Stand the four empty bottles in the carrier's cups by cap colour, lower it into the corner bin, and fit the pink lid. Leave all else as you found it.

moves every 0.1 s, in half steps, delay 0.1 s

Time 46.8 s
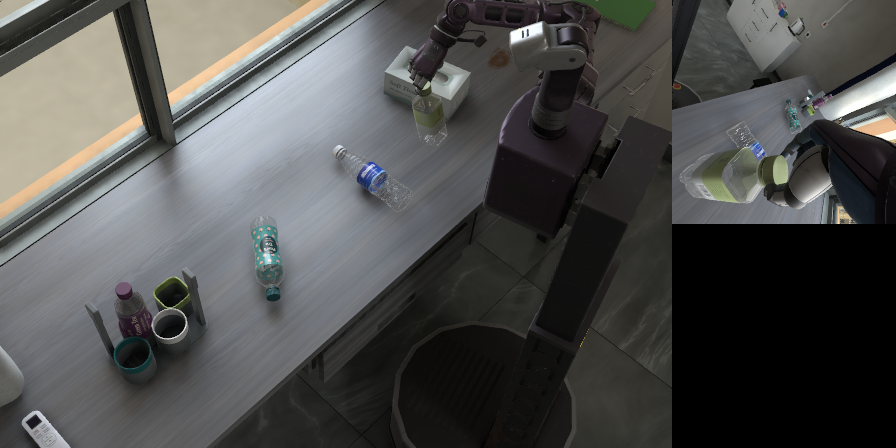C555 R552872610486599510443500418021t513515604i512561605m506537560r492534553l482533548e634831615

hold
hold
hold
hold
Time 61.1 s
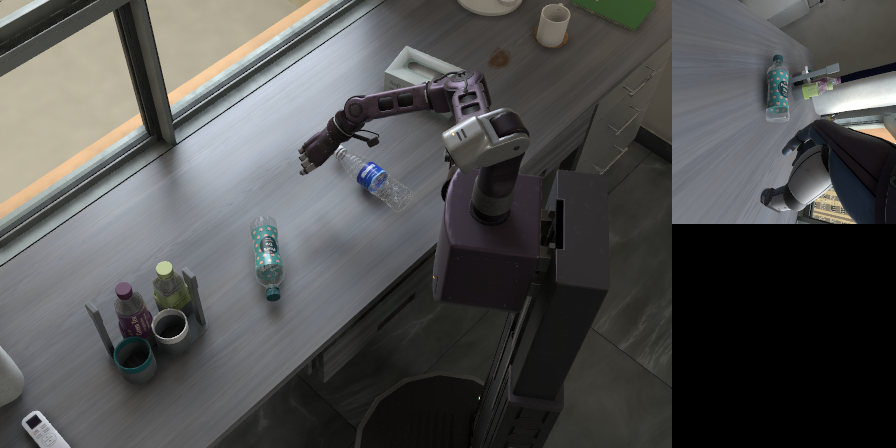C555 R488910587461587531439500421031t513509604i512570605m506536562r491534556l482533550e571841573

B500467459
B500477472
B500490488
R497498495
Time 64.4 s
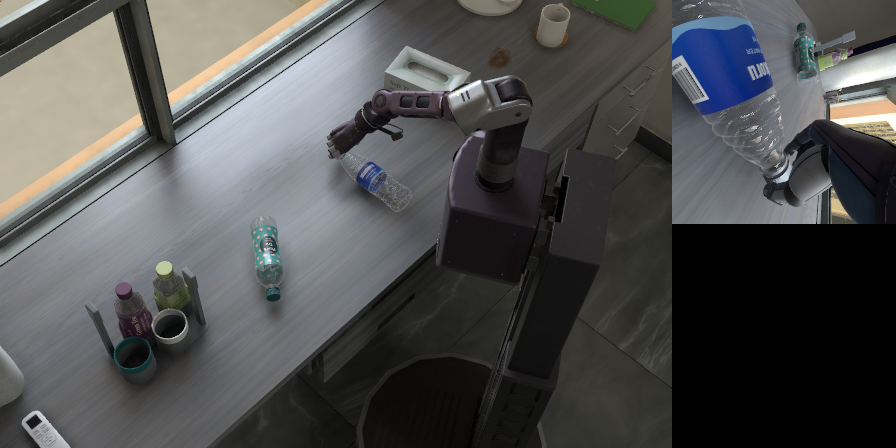C555 R502930609465587535430500429020t513516605i512560606m506536561r491534554l482533549e578858579

R502426499e532446535
R502408496t500503500i501497500e536426542
R501398497497500499500
R499394498495500496500
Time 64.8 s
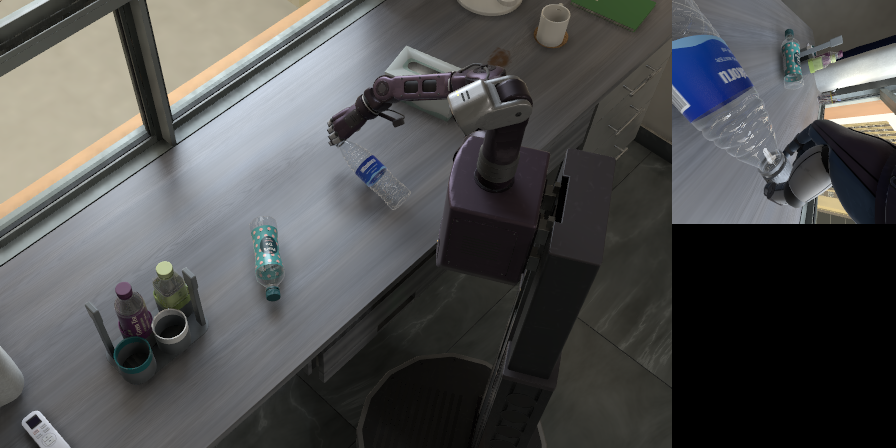C555 R502915609465587535430501429019t513516604i512560605m506536560r491534554l482533548e584848585

R497392499492500493500
R497392499490500490500
R506402490489498488500
R521414476489498488500
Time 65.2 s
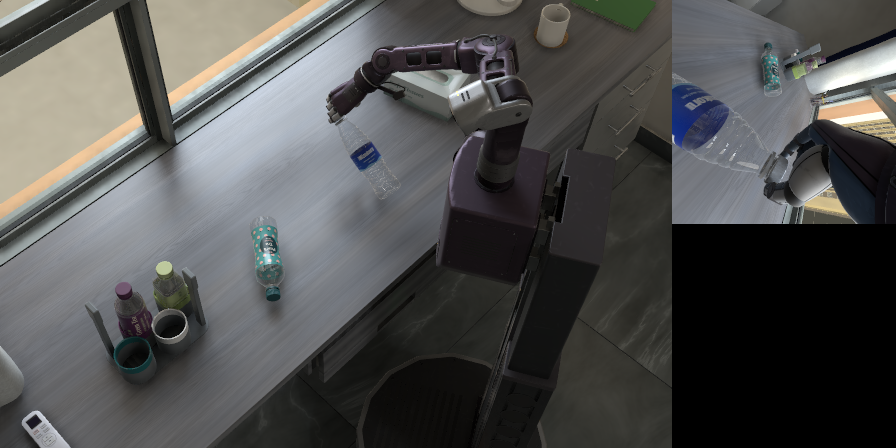C555 R502894609470590531430500429019t513516605i513560606m506536560r491534554l482533548e587832591

R536434463487500489500
R546456451490500490500
R546474448492500493500
R545484454495500496500
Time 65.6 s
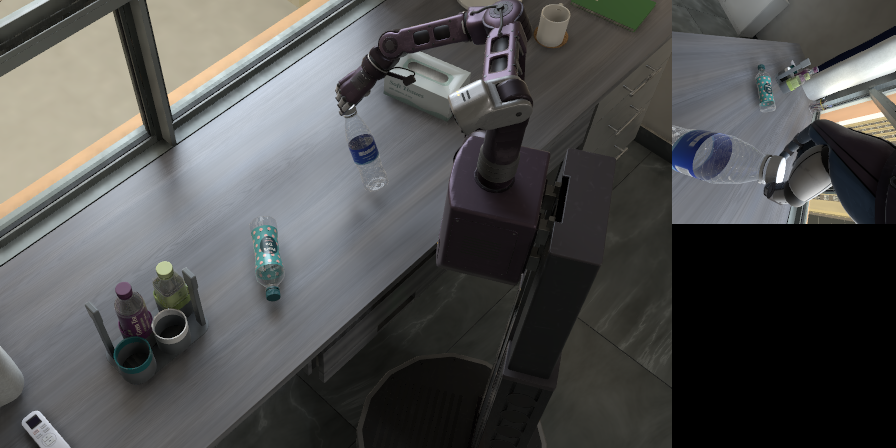C555 R510882601476594524430500428019t513516605i513560606m506536560r491534554l482533548e590811593

R539488464496500498500
R533490469e520468491
R522472478e522474490
R509442488e527468487
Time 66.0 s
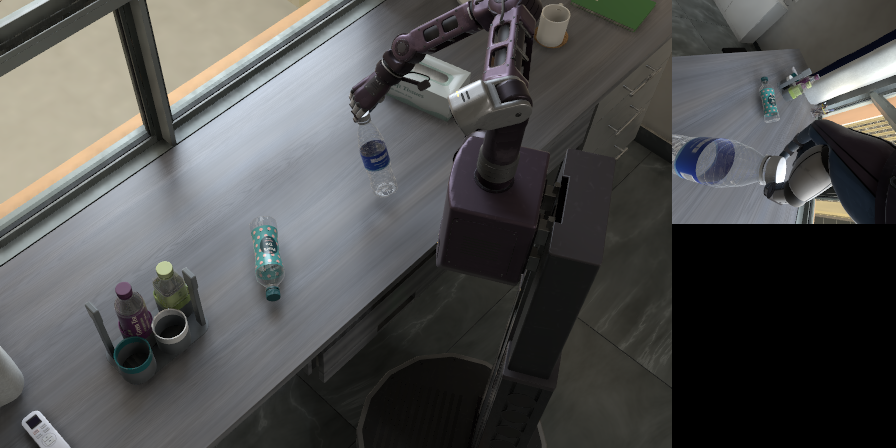C555 R517880594477595522430500429019t513516605i513560606m506536560r491534554l482533548e591797592

R500418493e528462484
R498412497e524458482
R499420498e518464483
R499434498e520478486
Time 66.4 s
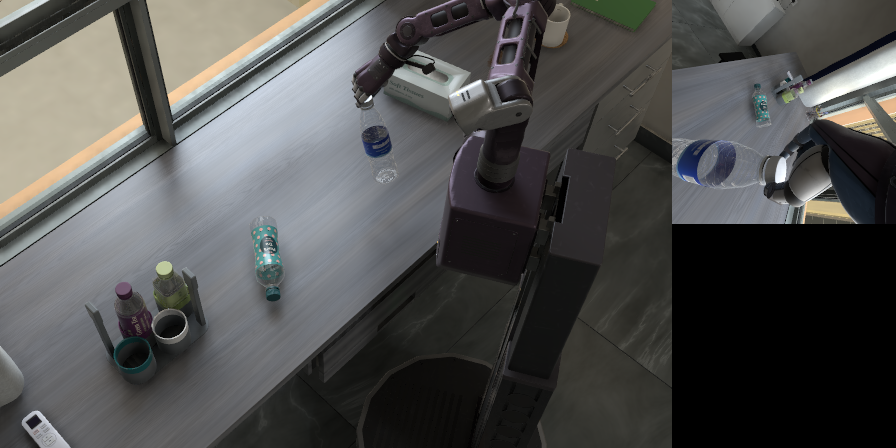C555 R518866594478595522430500429019t513516605i513560606m506536560r491534554l482533548e596789589

R499456498e514492492
R499480498e508500498
Re503504501
hold
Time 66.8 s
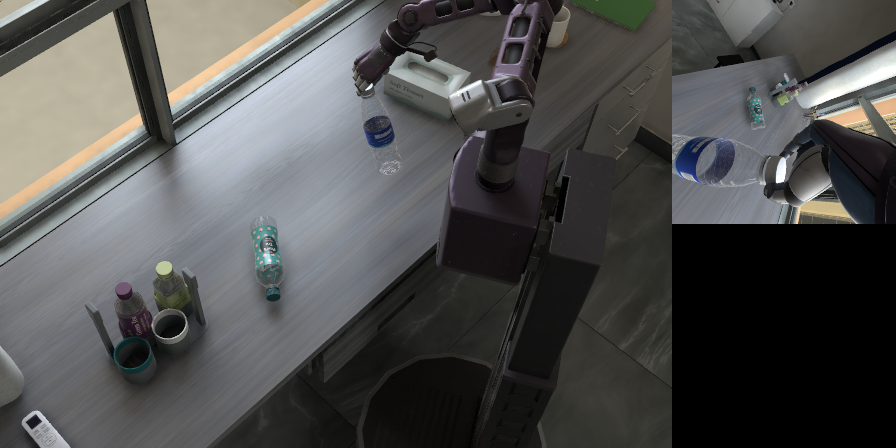C555 R518856593478595522430500429019t513516605i513560606m506536560r491534554l482533548e599785587

hold
hold
hold
hold
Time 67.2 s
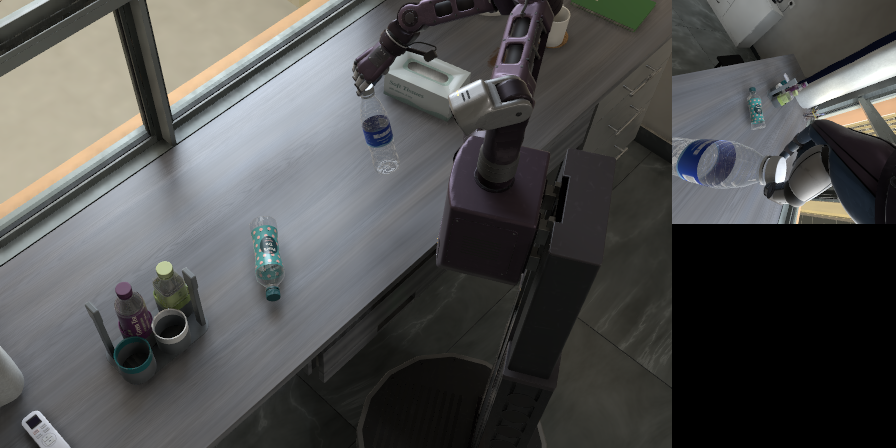C555 R518856593478595522430500429019t513516605i513560606m506536560r491534554l482533548e599786587

hold
B500501500
B502506504
B507517510
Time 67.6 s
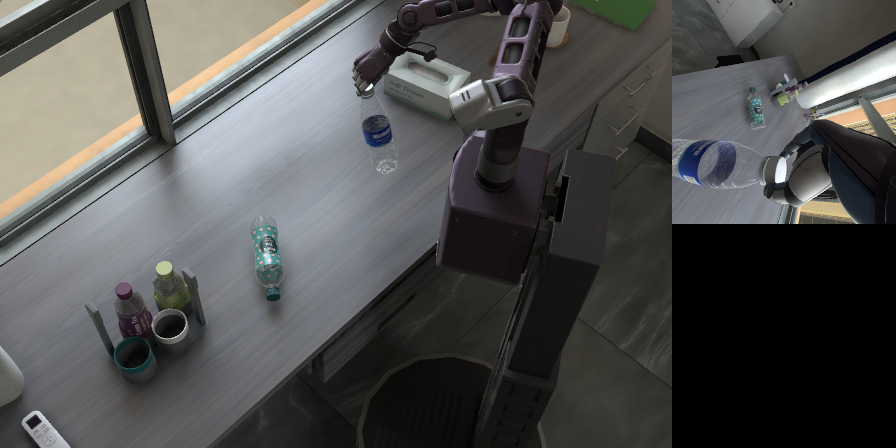C555 R518857593477595522430500428019t513516605i513560606m506536560r491534554l482533548e599786586

B511529517
B515540523
B518549529
B520555532
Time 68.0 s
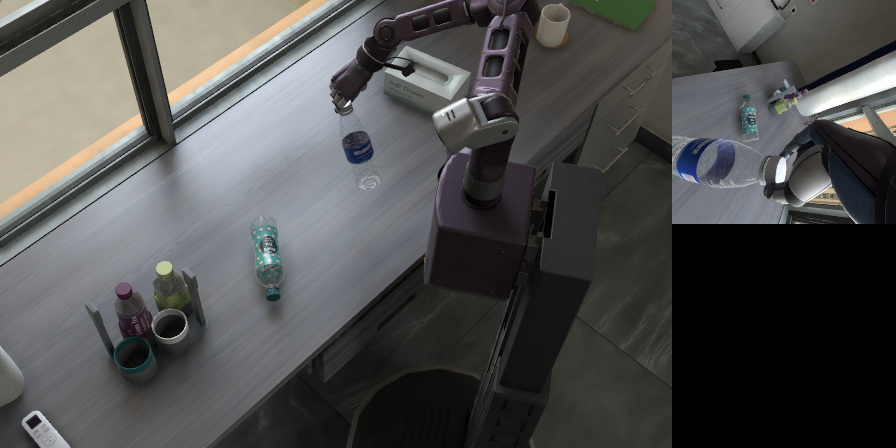C555 R502856577476595520434500424019t513516605i513560606m506536560r491534554l482533548e587785577

B520558534
B521560535
B521559534
B519553531
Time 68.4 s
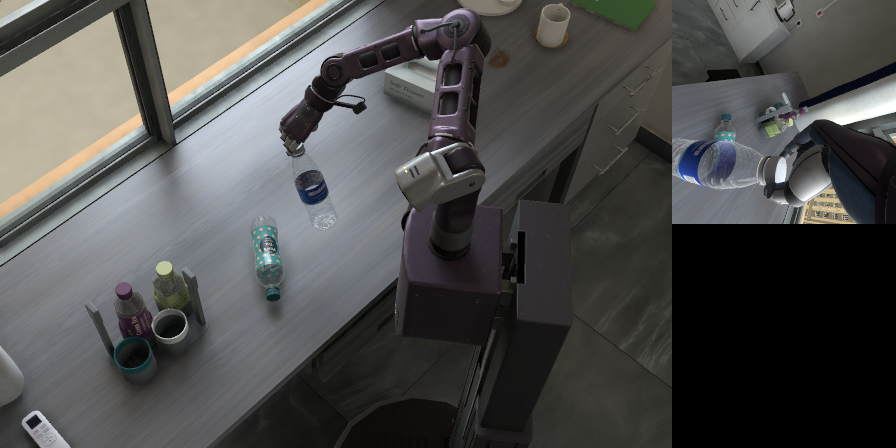C555 R476856546474595518442500418019t513516605i513560606m506536560r491534554l482533548e561786556

B517547528
B514538523
R505500504500500500500 B510527516
B506515509
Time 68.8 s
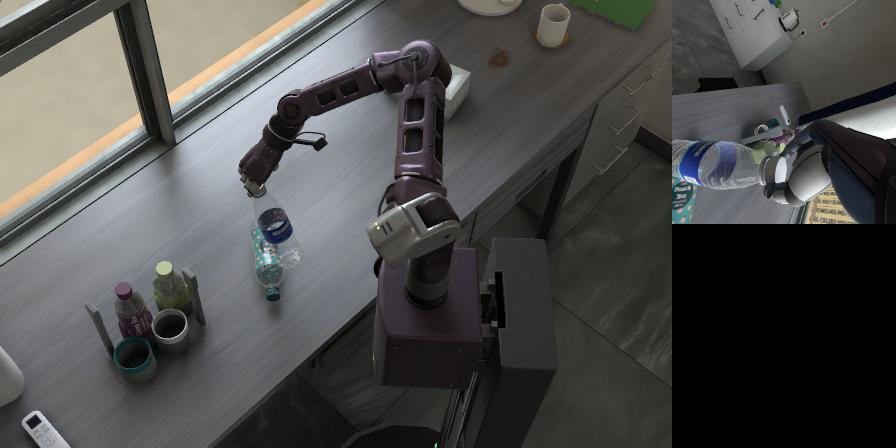C555 R459856521473595516449500414019t513516605i513560606m506536560r491534554l482533548e541786536

R504498502
hold
hold
hold
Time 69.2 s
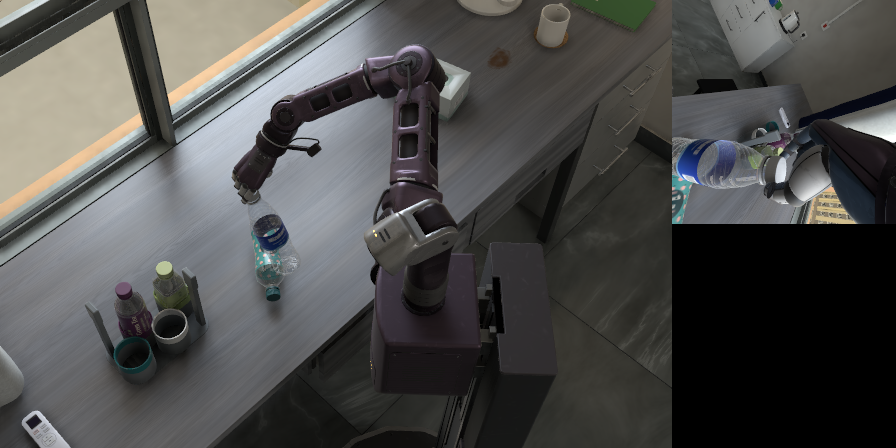C555 R457857519473595515450500413019t513516605i513560606m506536560r491534554l482533548e538786532

hold
hold
hold
hold
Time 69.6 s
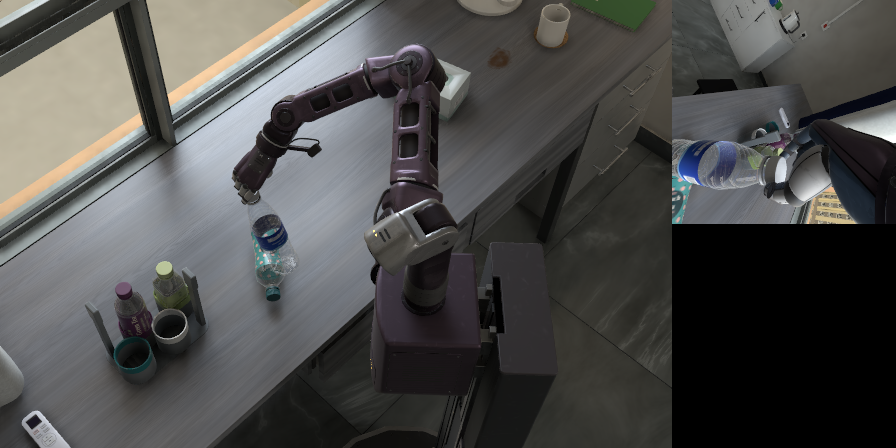C555 R457856518473595516450500413019t513516605i513560606m506536560r491534554l482533548e538786532

hold
hold
hold
hold
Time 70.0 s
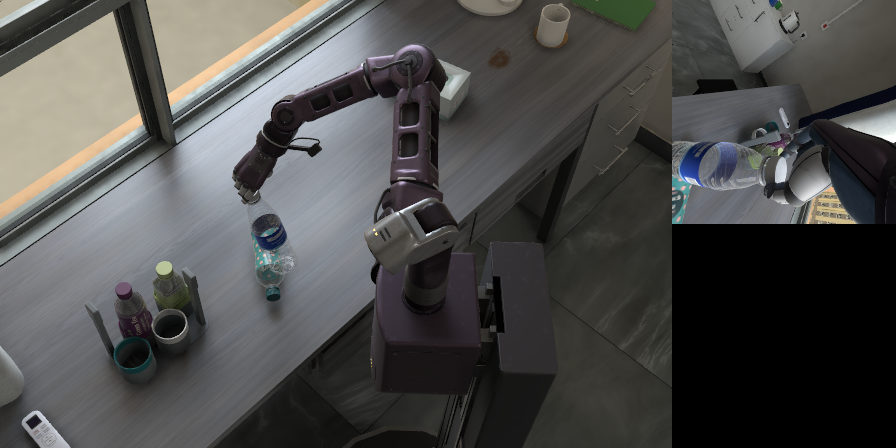C555 R457856519473595516450500413019t513516605i513560606m506536560r491534554l482533548e538786532

hold
hold
hold
hold
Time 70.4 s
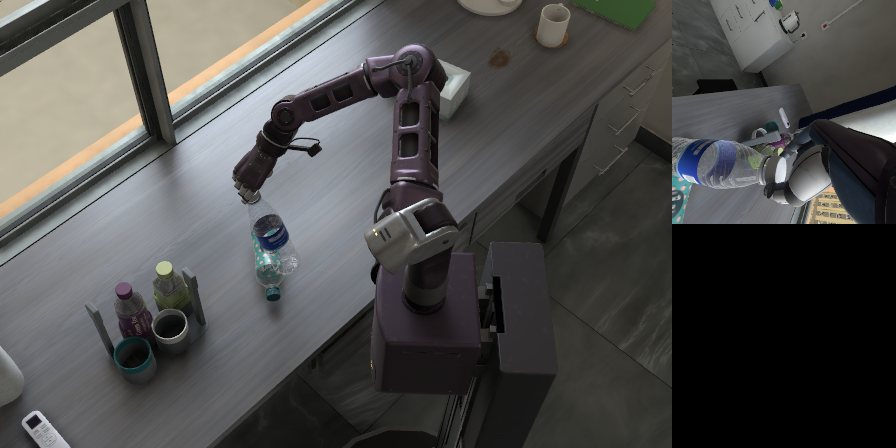C555 R457856519473595516450500413019t513516605i513560606m506536560r491534554l482533548e538786532

hold
hold
Rt502507499i500494499m500500499
Rt502511498i501489498m500500498r500501498l501501498e507516505
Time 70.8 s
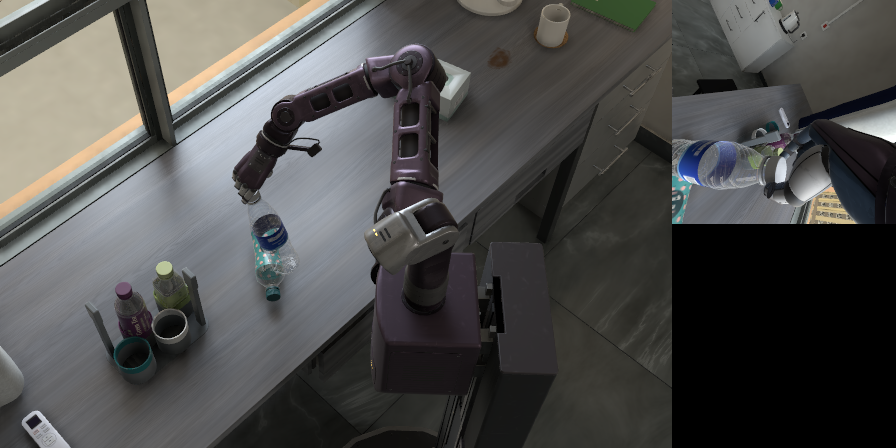C555 R457856519473595516450500413019t513516605i513560606m506536560r491534554l482533548e538786532

Rt502512497i501489497m500500497r500500498e511528507
Rt501513497i502488497r500500498e514532508
R500500496t500512498i501488497m500500497r500500498l500500498e513528506
R490498474501502502500r500500498e501526506
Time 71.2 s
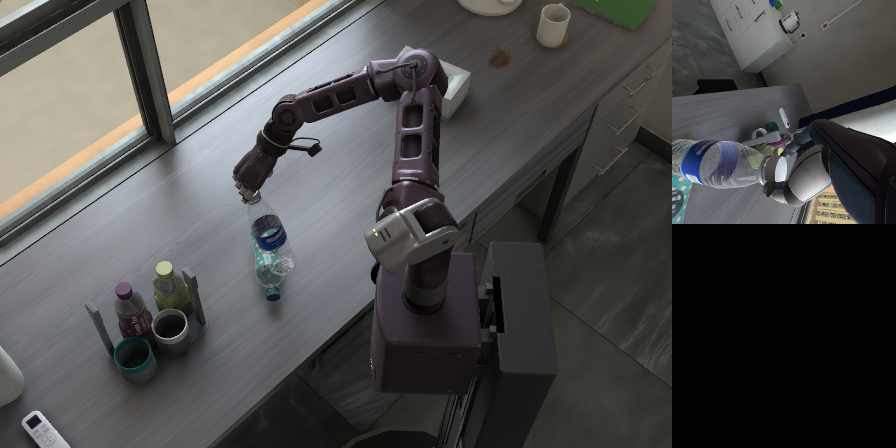C555 R457856519473595516450500413018t514518604i513559605m506536557r492534551l482534546e540790533

R477496448503506505500m500500497r500500498l500500498e489514504
R467494422507510508500e474502503
R460494406508512509500m500501498r500501498l500501498
R457494393506512510500
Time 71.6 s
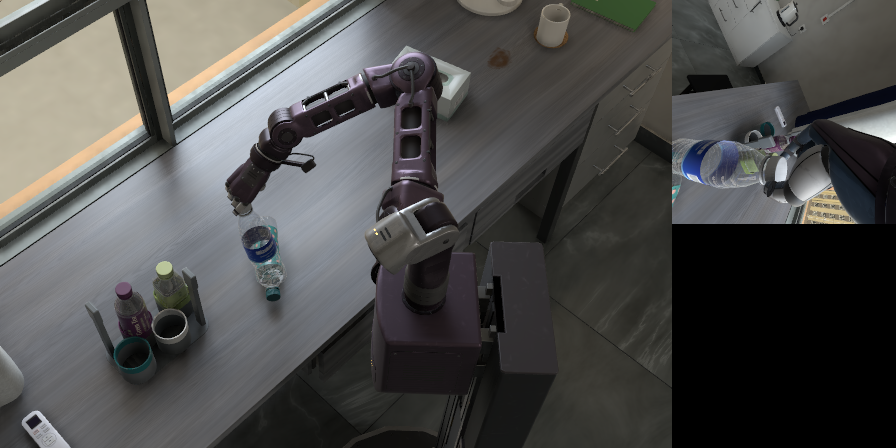C555 R454856511471594519447501415018t514517605i512559605m506536554r492534549l482534544e538792534

R456494391504512511500
R455494397505514513500e434674510
R453492402506516515500m500501499r500501499e409704483
R442490407506516515500e385670455
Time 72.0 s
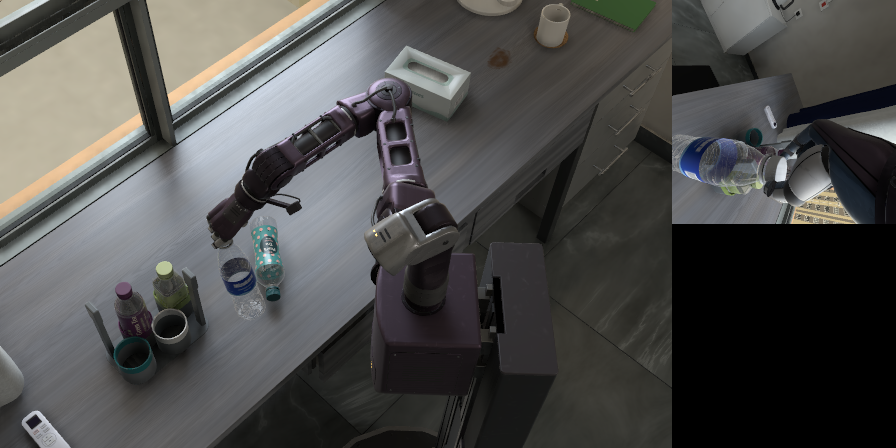C555 R445855490467591525440500420018t514517605i512559605m506537553r492535548l482535543e526811536

R431492415507514512500e379606445
R415496445508510509500e395542454
R403500480506508506500e422506469
R400502514503506505500e443498473
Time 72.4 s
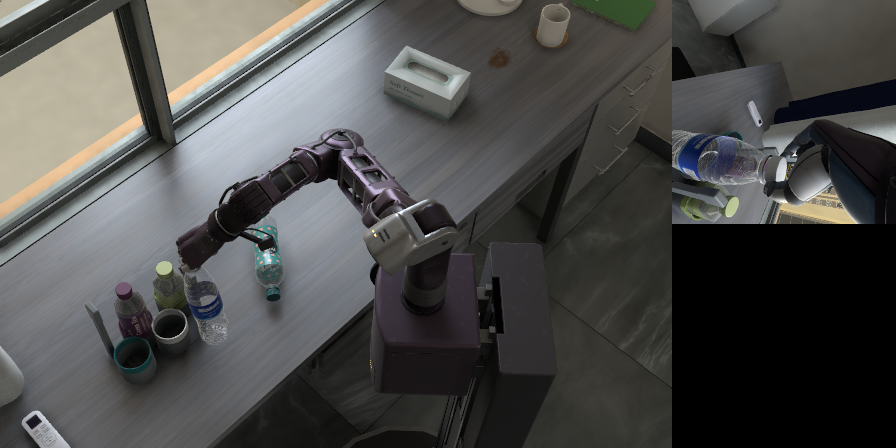C555 R429853474462586533432498427019t514517605i512559605m506538552r492536547l482535543e503836527

R401504532503504505500e458504475
R413510534
R427516530502502503500
R454524520
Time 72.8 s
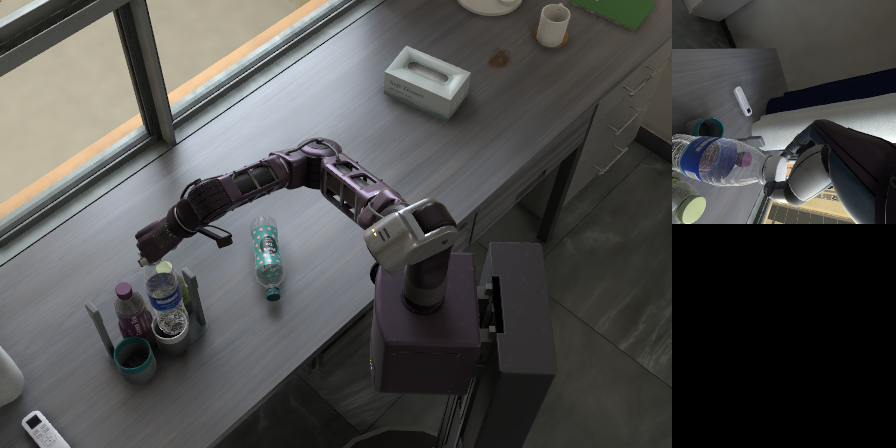C555 R409855480461585535430498429019t514517605i512559605m506538552r492536547l482535543e492836521

R480528509
R499524503
Rt499512497i502488497
hold
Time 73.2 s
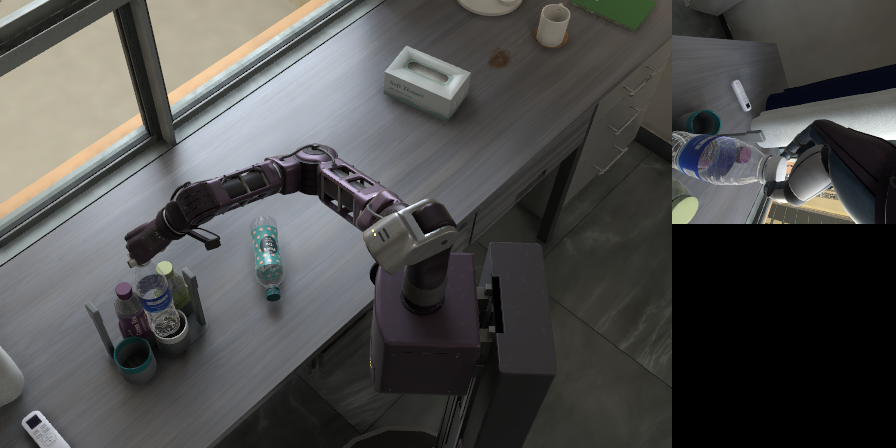C555 R405859482460585536430497429019t514517605i512559605m506538552r492536547l482535543e491838519

hold
hold
hold
hold
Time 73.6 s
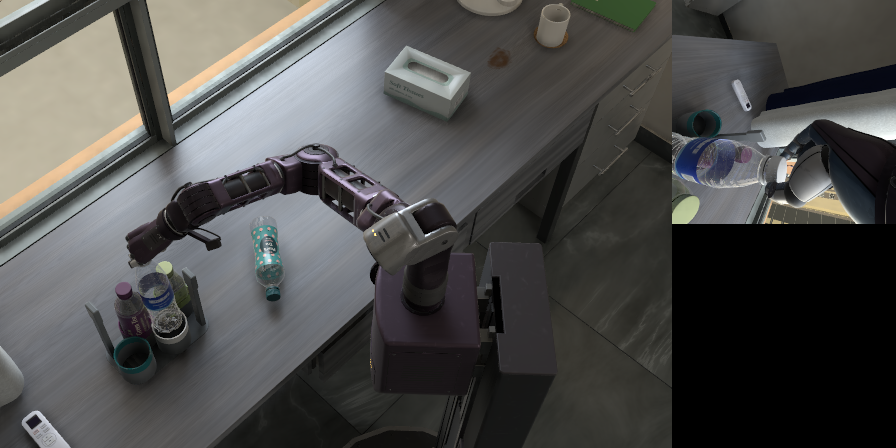C555 R405859482460584536430497429019t512517604i512559605m506538552r492536547l482535543e491838519

R502498499
hold
R502498499
hold
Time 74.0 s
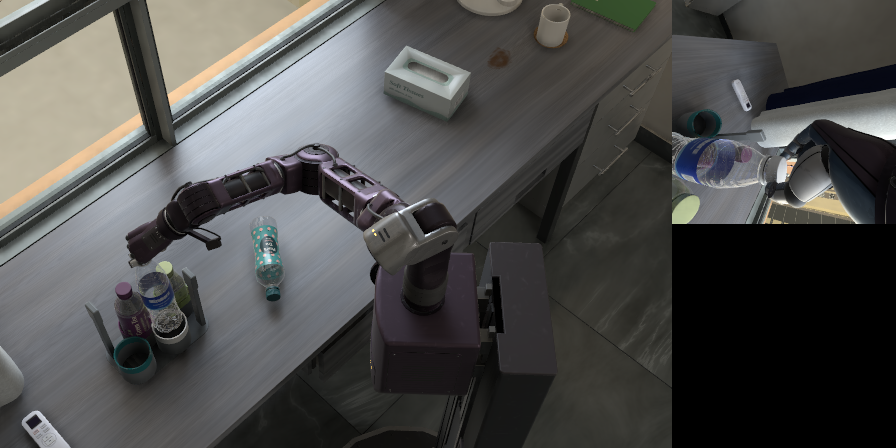C555 R405859482460584536430497429019t512517604i512559605m506538552r492536547l482535543e491838519

hold
hold
Rt502512498
hold
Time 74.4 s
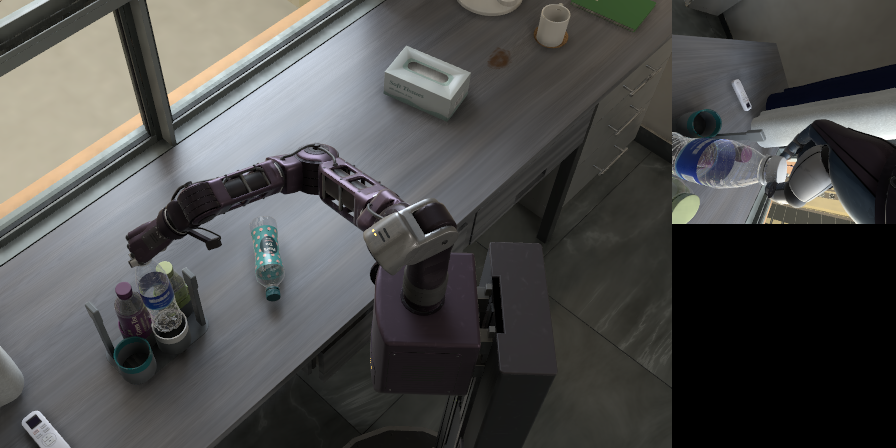C555 R405859482460584536430497429019t512517604i512559605m506538552r492536547l482535543e491838519

hold
hold
hold
R502498496
R506500494
